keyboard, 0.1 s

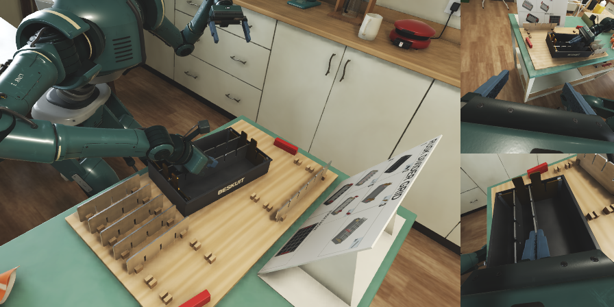R 19 572 652, 59 63 50, 65 0 -76, 3. L 57 404 1123, 30 56 -77, -93 0 -37, 110. Base. Camera 633, 8 63 77, 99 -12 0

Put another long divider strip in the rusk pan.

R> z13
